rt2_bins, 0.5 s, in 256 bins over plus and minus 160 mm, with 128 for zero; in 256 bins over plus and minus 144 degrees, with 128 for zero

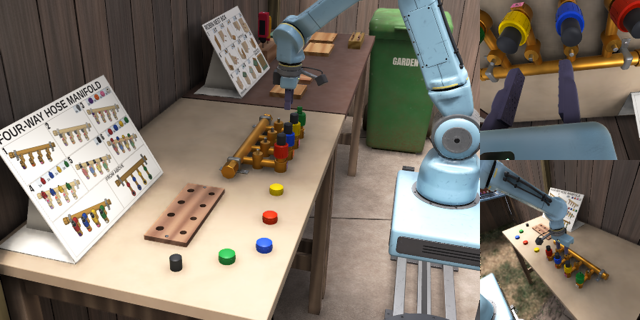R 499 -60 157, 2 1 -100, -8 100 0, 41. Camera 204 1311 662, 27 -86 -44, -95 -30 0

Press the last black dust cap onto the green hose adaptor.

0 139 220 129 129 127 135 110
